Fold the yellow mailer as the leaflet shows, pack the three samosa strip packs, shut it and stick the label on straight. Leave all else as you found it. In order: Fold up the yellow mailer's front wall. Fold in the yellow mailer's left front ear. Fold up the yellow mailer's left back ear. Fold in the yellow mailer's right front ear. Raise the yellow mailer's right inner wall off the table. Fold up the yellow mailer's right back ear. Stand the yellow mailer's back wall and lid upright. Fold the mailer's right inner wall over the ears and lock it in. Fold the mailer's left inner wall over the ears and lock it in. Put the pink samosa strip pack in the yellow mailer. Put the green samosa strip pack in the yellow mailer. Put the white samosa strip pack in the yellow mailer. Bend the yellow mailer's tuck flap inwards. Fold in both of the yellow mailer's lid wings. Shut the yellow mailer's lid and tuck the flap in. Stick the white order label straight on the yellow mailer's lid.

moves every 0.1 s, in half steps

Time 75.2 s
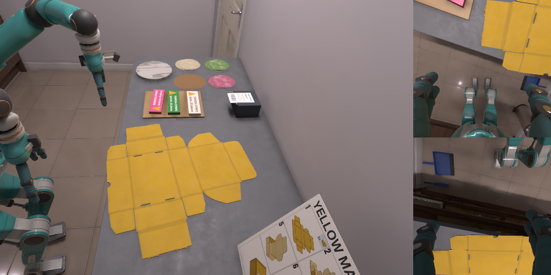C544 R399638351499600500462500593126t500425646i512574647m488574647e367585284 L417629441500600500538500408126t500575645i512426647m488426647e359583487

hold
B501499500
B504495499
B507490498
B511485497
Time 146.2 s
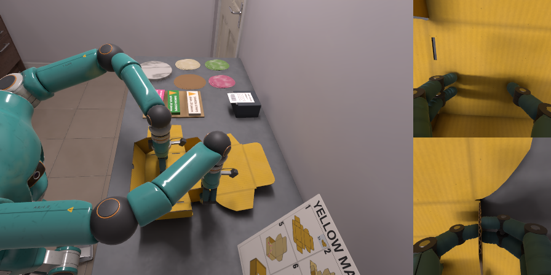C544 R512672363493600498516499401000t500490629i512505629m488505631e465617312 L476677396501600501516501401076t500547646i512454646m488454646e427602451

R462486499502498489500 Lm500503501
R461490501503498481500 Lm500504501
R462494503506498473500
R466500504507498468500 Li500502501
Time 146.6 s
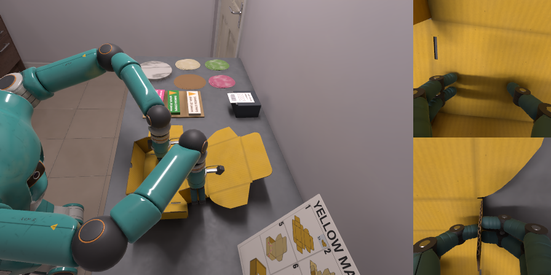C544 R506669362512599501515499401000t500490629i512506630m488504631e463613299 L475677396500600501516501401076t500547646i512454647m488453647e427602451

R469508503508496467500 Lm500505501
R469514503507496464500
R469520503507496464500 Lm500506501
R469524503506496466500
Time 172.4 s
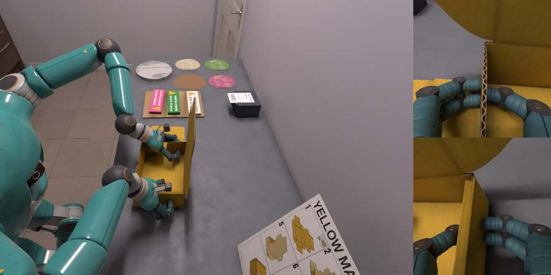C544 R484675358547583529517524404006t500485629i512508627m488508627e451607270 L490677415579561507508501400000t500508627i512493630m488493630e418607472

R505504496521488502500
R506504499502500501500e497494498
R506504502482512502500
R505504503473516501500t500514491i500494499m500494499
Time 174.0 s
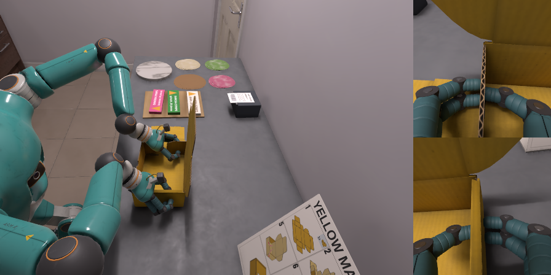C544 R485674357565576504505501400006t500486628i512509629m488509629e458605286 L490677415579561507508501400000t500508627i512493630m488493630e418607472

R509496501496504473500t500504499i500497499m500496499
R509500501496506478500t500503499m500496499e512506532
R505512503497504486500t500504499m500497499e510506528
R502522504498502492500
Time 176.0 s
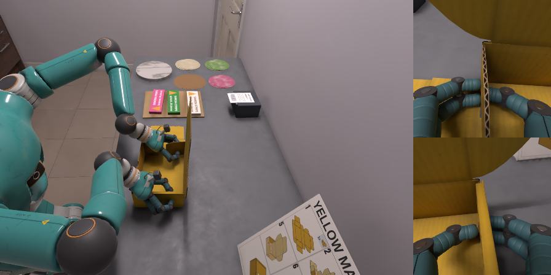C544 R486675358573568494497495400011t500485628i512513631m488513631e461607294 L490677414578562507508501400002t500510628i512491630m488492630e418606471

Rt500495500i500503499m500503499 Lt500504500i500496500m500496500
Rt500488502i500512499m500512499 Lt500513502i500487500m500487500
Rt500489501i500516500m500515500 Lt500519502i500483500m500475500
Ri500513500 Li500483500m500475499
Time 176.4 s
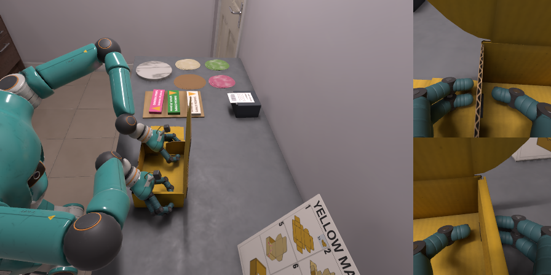C544 R486677359574567492495493400034t500474629i512526630m488525630e462608297 L490678414578563507508501400031t500525630i512478630m488476630e418606471

Rt500496500i500505500m500505500 Lm500479499
Lm500487499
Ri500498500m500498500 Lm500493500
Lm500498500
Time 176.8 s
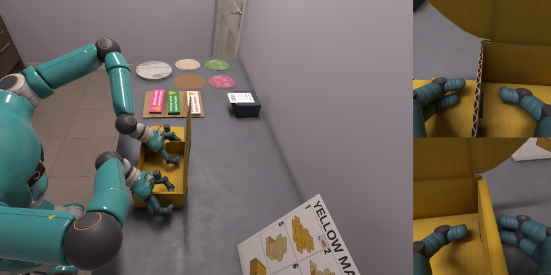C544 R486677358574566492495493400039t500472629i512527630m488527630e462608297 L490678414578563507507501400049t500531630i512470630m488460629e418606471

Rm500499500 Lm500502501
L497520505498502489500m500504501
Lm500505502
Lm500507502
R504512491503494492500 Lm500507502
R504508491504492493500 Lm500508501
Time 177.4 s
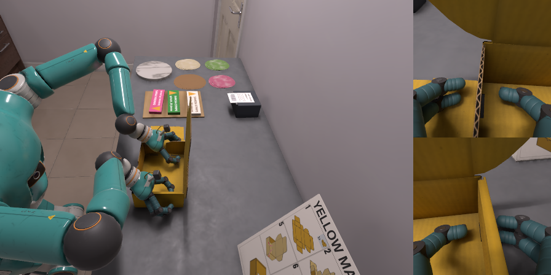C544 R486677359574566492495493400038t500472630i512527630m488527630e462608297 L490678415578562507508501400047t500531630i512470630m488464630e418606471

R505500489507490493500 Lm500508501
R503492488509488494500 Lm500508501
R505484489509486494500 Lm500507500
R506480492509486497500 L499518504m500506500
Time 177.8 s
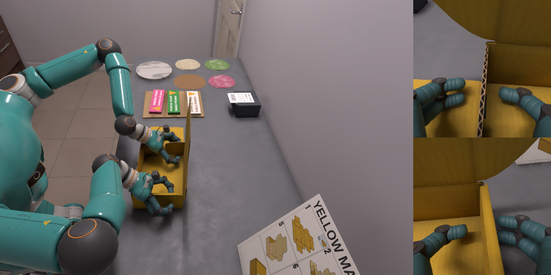C544 R487674358576565498500497400038t500472630i512527630m488527630e461607293 L490677414578562509509502400044t500531630i512470630m488469631e419606470

R502484494 L497512505496506492500
R501486498 L493502503494506494500
R502490501 L492486502495506497500
L490468501497506498500m500501500
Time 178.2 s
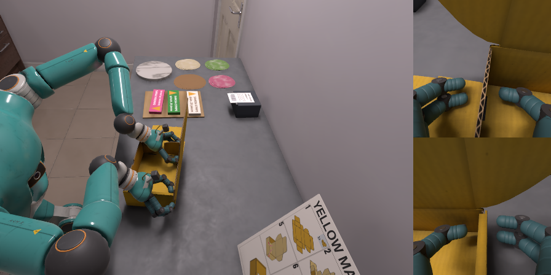C544 R487671357577564503504500400038t500472630i512527630m488527630e459606288 L489676415578563506507501400042t500531630i512470630m488474631e417606472

L488454499499506502500m500497500e477464513
L487448501499504509500e475452505
L483442503499500526500m500497500
L477438506497498541500
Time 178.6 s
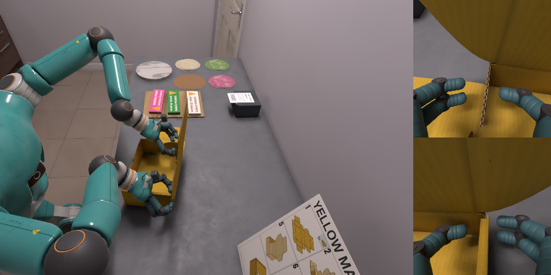C544 R487671357577564503504500400038t500472630i512527630m488527630e459605288 L486667415574567504505501400043t500531630i512470630m488471631e411595474

L474440509489490545500
L473454516482480545500
L472470520473468540500
L474484524469458532500
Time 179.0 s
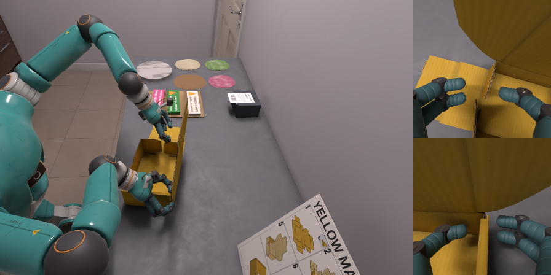C544 R487671357577564503504500400038t500472630i512527630m488527630e459605288 L480656418548588502517493402044t500531630i512470630m488471631e406588475

L478490522471460526500
L482494519476466522500e487500513
L488496514483476515500
L494498508490486508500
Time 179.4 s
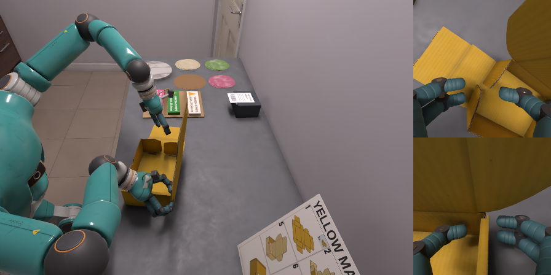C544 R487671357577564503504500400038t500472630i512527630m488527630e459605288 L475654422532595494545479413044t500531630i512470630m488471631e403589478

L498500503497494505500
hold
hold
hold
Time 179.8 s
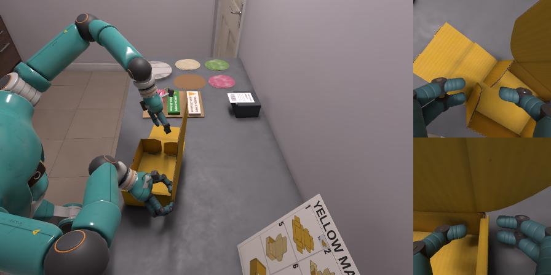C544 R487671357577564503504500400038t500472630i512527630m488527630e459605288 L474653423529595492550478416044t500531630i512470630m488471631e403589478

hold
L497502501
R497500501
hold
hold
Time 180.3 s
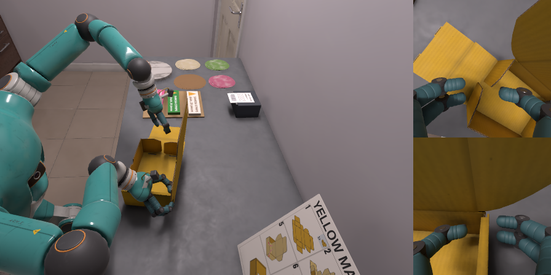C544 R487671357577564503504500400038t500472630i512527630m488527630e459605288 L474653423529595493550478416044t500531630i512470630m488471631e403589478

hold
R487494498499504504500t500497500i500503500m500503500 L502500501499494502500t500504504i500492508m500492507
R471486497499508512500e496478509 L501500503497486505500t500509511i500485516m500484515
R455478496501512517500 L501498503493476510500t500523515i500478514m500478514
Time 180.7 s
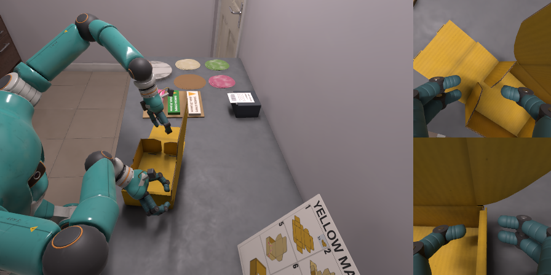C544 R482669357573568500500500400043t500469630i512529630m488529630e458603289 L474653423527596493556478420062t500538637i512458642m488459642e403589478

R445470497502514526500 L501498506490468515500t500521511m500484508
R447460501503510538500 L503498507489460519500i500490502m500490502
R455452506507502550500 L503498507488456521500m500496501
R464462522514496558500 L501498506488456521500
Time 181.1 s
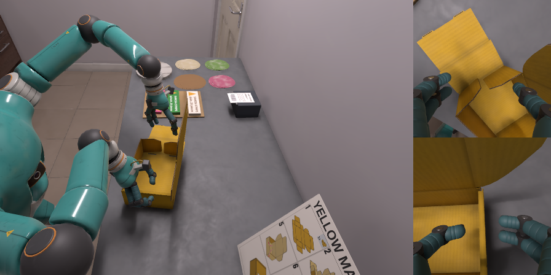C544 R471660358548587500495503400044t500469630i512530630m488530630e455597286 L474653424516598491581482444094t500556646i512445646m488445647e406589476

R473480537522494558500 L500498507488454521500
R483494544523494552500e499510487 L502498508488454521500
R488500543522494543500 L503498507487456520500
R492502531518496531500 L503498507487458520500e507500493
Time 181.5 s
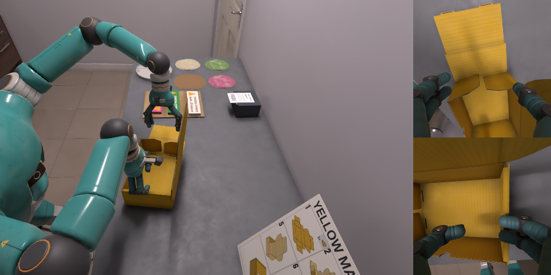C544 R466658366517597515496516401044t500469630i512530630m488530630e454598283 L474652426505599485596491472094t500556645i512445646m488445647e408590475

R495502518511498519500 L502500508491464518500
L501498506494474513500
L499500502494484508500
R500500500500500500500 L500500500498492503500
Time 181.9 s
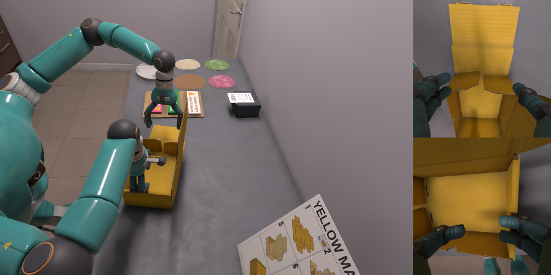C544 R465659369508598520495521402044t500469630i512530630m488530630e455600283 L474652427499598480600500493094t500556645i512445646m488445647e409591474

L500500500
hold
hold
R500512500
R500524500
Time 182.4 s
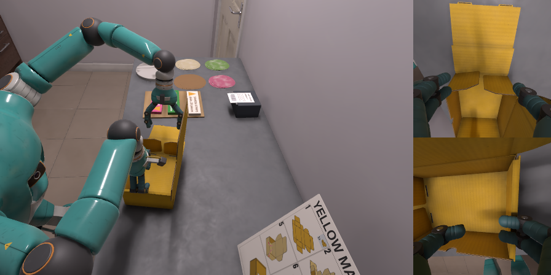C544 R466660369508598520495521402044t500469630i512530630m488530630e455600283 L474652427499598480600500494094t500556645i512445646m488445647e409590474

R500530500
R500530500
R499536502
R499540502m500503504
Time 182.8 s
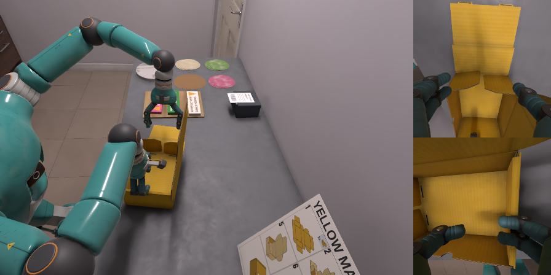C544 R466662369509598519495520402042t500469630i512529629m488527626e456601283 L474652426499598480600500494094t500556645i512445646m488445647e409590474

R503502502500500500500t500501500i500501503m500503506
hold
Rm500503506
R499506497m500502503
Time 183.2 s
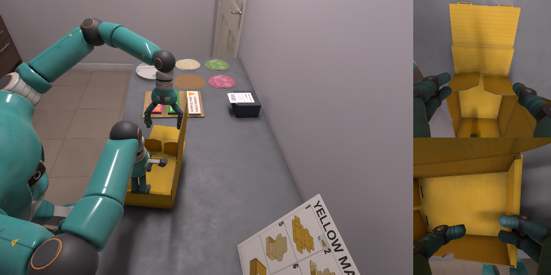C544 R466661369509598518495518402043t500470630i512530631m488529631e456601284 L474652427499598480600500494094t500556645i512445646m488445647e409591474

Ri500500499
hold
R500506500
R501504498
R501502498m500503501
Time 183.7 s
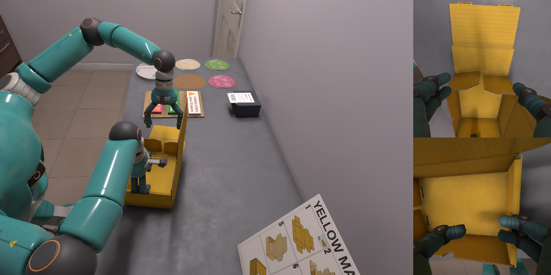C544 R466661369509598518495519402043t500470630i512530630m488529631e456601284 L474652427499598480600500494094t500556645i512445646m488445647e409590474

R501500498
R498492499504500501500
R496480499506498502500
R496480502m500500499
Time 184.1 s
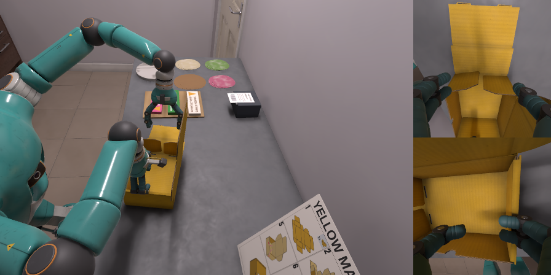C544 R466659369508598521495521402044t500470630i512530630m488531632e455601282 L474652427499598480600500494094t500556645i512445646m488445647e409590474

Rm500499498
Rm500498499
hold
Rt500498500i500501500m500501500
R498496506497502501500t500494505i500510510m500510510 L497510493
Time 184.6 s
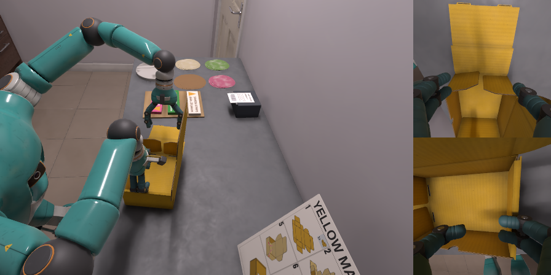C544 R466658369508597521496522402043t500470630i512530630m488530631e455601282 L474652427499598480600500494094t500556645i512445646m488445647e409590474

R496492514490502501500t500489513i500516516m500516516 L496522485
R492492526482500502500t500487515 L496544485
R488496536476502503500 L499564490
R490528529477502506500i500501502 L501566496
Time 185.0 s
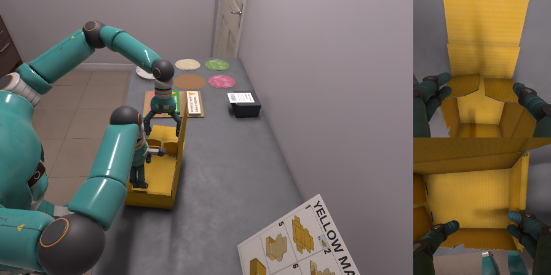C544 R464657374507599509494510401073t500456645i512546646m488546646e458598294 L473661424499598480600500494094t500556645i512445646m488445647e410594474

R493572514484500509500t500498501e517522543 L499550497
R496586502493500510500t500500499e514530519 L499528497
R497574498498500506500t500499499e512534511
R497558498498500503500t500499500 L499502502
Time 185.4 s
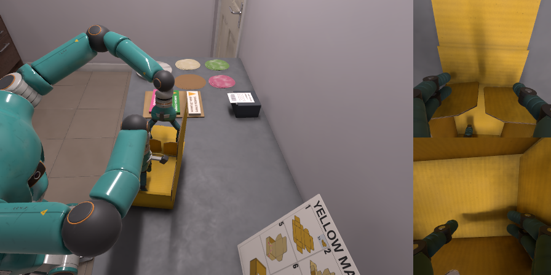C544 R462672375500600501494501400075t500454645i512546646m488546647e461604301 L473668423499598480600500494094t500556645i512445646m488445647e412596474

R498546499t500499500
R500536500
R498530499
R499534497
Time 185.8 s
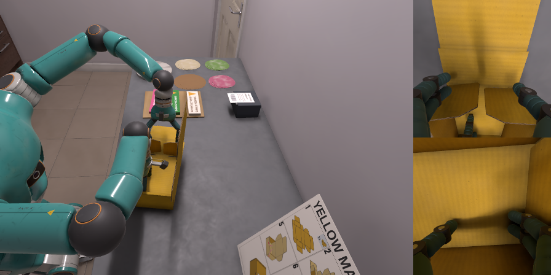C544 R462678376500600500494500400077t500454645i512547646m488547646e462607302 L473668423499598480600500494094t500556645i512445646m488445647e412596474

Ri500498501m500498501
hold
Rm500497502
Rt500500501
Ri500497501
Rm500496502
Ri500497501 L506500499
Ri500496502
Rm500495503
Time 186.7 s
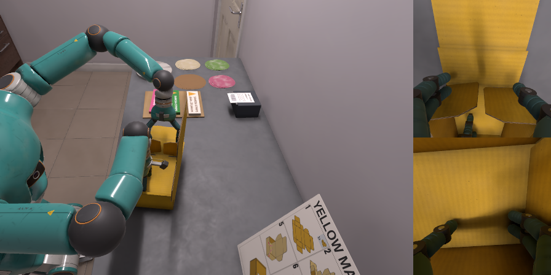C544 R462677376500600500494500400077t500453645i512547646m488547646e462607302 L473668423499598480600500494094t500556645i512445646m488445647e412596474

Rt500500501
L504502501
Ri500497501 L505502496
R499530497t500503500i500497500m500496500 L501502484
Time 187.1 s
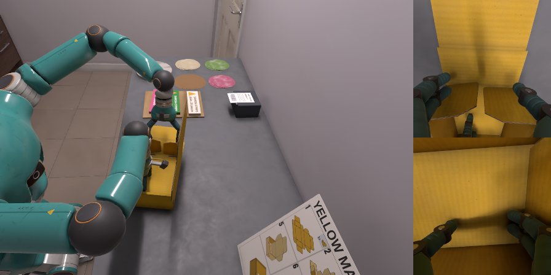C544 R462677376500600499494499400076t500453646i512546647m488547647e462607303 L473668423499598480600500494094t500556645i512445646m488445647e412596474

R499526497t500507500i500494500m500494500 L499502466
Rt500511499i500491499m500491499 L498502448
Ri500492500m500491500 L498502438500498500500
Rt500508500i500493500m500492500 L498502431e520488463
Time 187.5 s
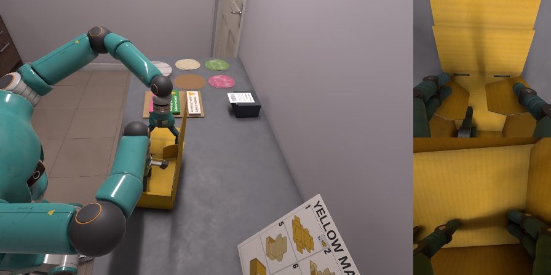C544 R462677376500600500494500400074t500456645i512546646m488547646e462607302 L473669413499598480600500495094t500556645i512445646m488446647e415596469

Rt500504500i500495500m500494500 L497502433e521490461
Rt500501501i500496501m500496501 L498502446m500498499e516494469
Rt500500501i500497501 L499504466t500501500e511498481
Rm500497501 L501502484499498502500e504498491
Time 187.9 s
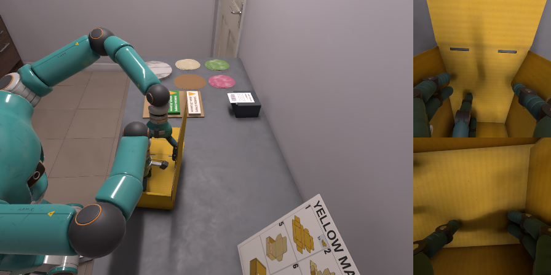C544 R462677375500600500494500400073t500457645i512546646m488547646e462607302 L472669401499598480600500495092t500555645i512445646m488447647e419594462

Rt500499500i500498501 Lm500496499
Rt500498500m500498501 Lt500501500
Lm500495499
L501502506t500494500i500506500m500505500
L502500518t500488498i500513498m500512496
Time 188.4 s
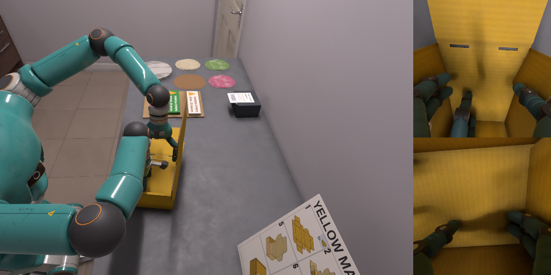C544 R462677375500600500494500400073t500456645i512546646m488547646e462607302 L472669401499598479600500496091t500555646i512446646m488447647e419594462

L503500538t500488497i500513497m500512495
L506498564t500492497i500513491m500513489
Ri500499501 L506498581501506498500t500496496i500514486m500512487
L506500585504522493500t500495494i500512488m500511490
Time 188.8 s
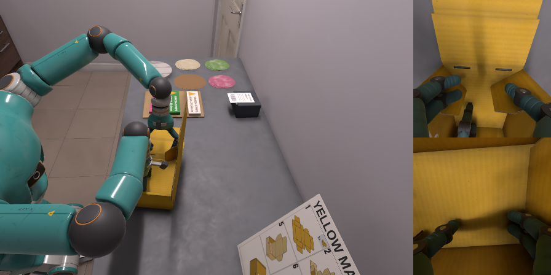C544 R462677375500600500494500400073t500456645i512546646m488547646e462607302 L472668414499598480600500494060t500542642i512464638m488466636e415595470

L507504579509538489500t500489489i500510493m500510495
L507506572514552486500t500489489i500508497m500508498e478500526
L506506567517560482500t500492492i500506499m500505499e476498525
Rt500498501 L505506561512564482500t500495497e476506529
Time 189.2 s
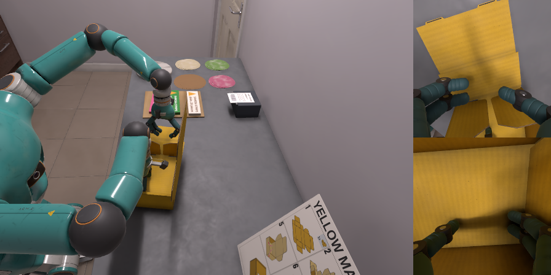C544 R462677375500600500494500400073t500456645i512546646m488547646e462607302 L473669429503599487593493464039t500531631i512475631m488475631e409596476

L505506554507562486500t500496499e476510529
L504504544501558488500t500496500
L504502537496554492500t500503502
L504500534493552496500t500497500
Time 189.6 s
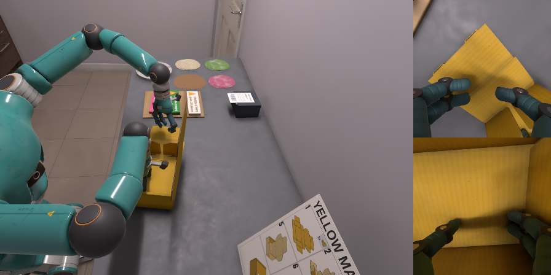C544 R462677375500600500494500400073t500457645i512546646m488547646e462607302 L474669440508599488566486426033t500526629i512477630m488476631e404599483

L503500531492552494500
L504502529491554496500
L505502532491552496500
L504500529491552496500
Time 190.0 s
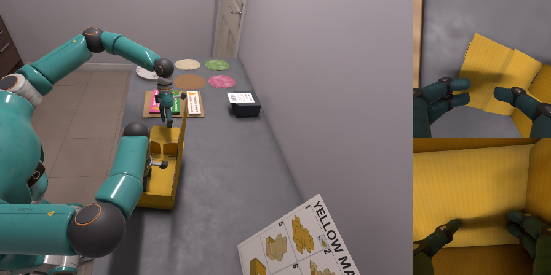C544 R462677375500600500494500400073t500457645i512546646m488547646e462607302 L474669447504598478527478406030t500524629i512477630m488476631e402604486

L506506528491550496500e503512502
L504522519492540497500e507514500
L503534509497528498500
L502542504498514499500
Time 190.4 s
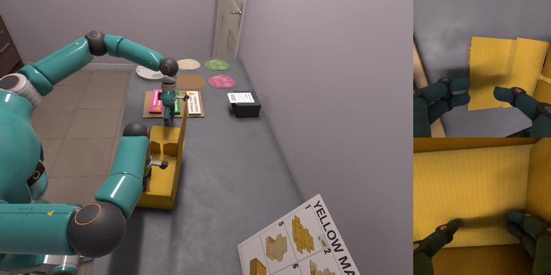C544 R462677376500600500494500400073t500457646i512546646m488547646e462607302 L474673451499596473497473404030t500524629i512477630m488476631e403608487

L503540499
L503534499
L501526498
L501514498
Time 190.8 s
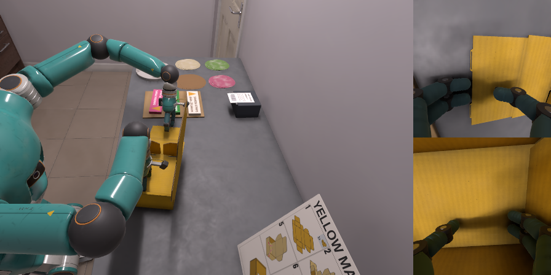C544 R462677375500600500494500400073t500457646i512546646m488547646e462607302 L474680451499596472496472404030t500524629i512477630m488477630e404611487

hold
hold
L501508491i500500501m500500501
R499526497 L501508481
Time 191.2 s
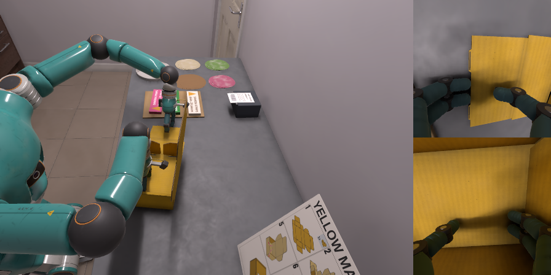C544 R462677375500600500494500400073t500457646i512546646m488547646e462607302 L474680450499596473496473404030t500524629i512477630m488477630e404611487

L499508480497502501500
L498506482492502502500
L499502483483502503500
L500496486476500503500i500504500m500504500
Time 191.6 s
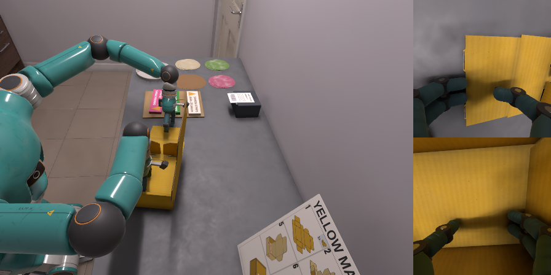C544 R462677376500600500494500400073t500457646i512547646m488547646e462607302 L474679449499594467495467406035t500524629i512472631m488472631e404612488

L501488488473500501500i500506500m500506500
L499480487470502502500i500508499m500508499
L499470483474502499500i500509498m500510498
L498466477481502497500i500511497m500511497
